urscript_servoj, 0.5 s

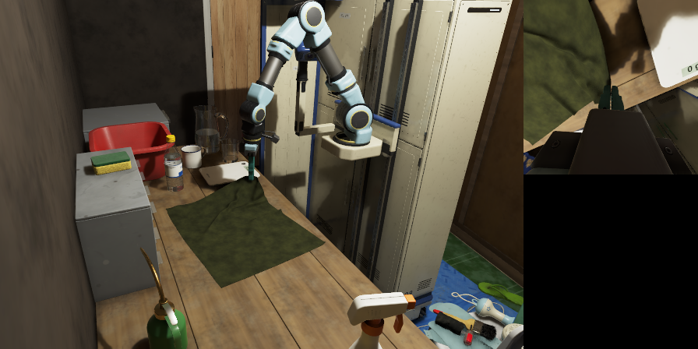R joints 106 27 19 124 -22 32 52, 150 -552 85, -5 0 -100, -85 53 4, 2. Torso joints 614. Camera 1288 -1018 676, -82 37 -43, 40 92 1
servoj([1.8462, 0.4662, 0.3338, 2.1705, -0.3771, 0.5605, 0.9068])
rq_move(249)
set_torso([0.614])

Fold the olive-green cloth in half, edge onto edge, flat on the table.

servoj([1.7072, 0.2968, 0.4558, 2.1328, -0.3796, 0.8059, 0.8411])
rq_move(255)
